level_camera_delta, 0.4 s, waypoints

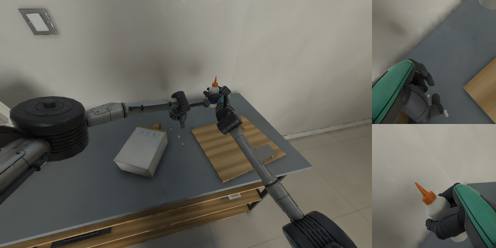R 99 314 555, -61 18 77, 76 -14 63, 4, tips 15 32 123, 21 54 124, 4 49 123, -13 49 121, -28 60 109. L -22 473 516, 0 100 0, 19 0 -98, 8, tips 18 -30 106, 18 -63 108, 6 -43 74, -10 -40 66, -21 -39 59. Base. Head 0 34. Camera 527, 0 68 74, 100 0 0

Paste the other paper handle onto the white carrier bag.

R502501500500500500496t501515496i500492497m500500500r500499500l502497499 L501500500500500500501t500500500i500499500m500500500r500500500l499500500 B515388533
